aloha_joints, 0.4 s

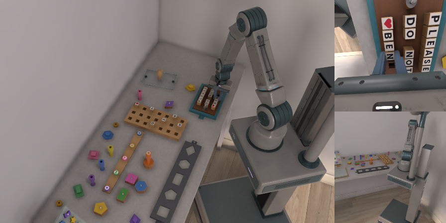R joints 73 35 -6 131 13 14 -144, 137 -363 41, 0 0 -100, 81 -59 0, 18. Torso joints 577. Base. Camera 772 821 1413, -19 -63 -75, -97 24 5
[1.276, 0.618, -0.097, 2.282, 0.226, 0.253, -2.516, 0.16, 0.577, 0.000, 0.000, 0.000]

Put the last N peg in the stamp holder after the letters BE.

[1.281, 0.623, -0.095, 2.279, 0.230, 0.251, -2.513, 0.25, 0.577, 0.000, 0.000, 0.000]
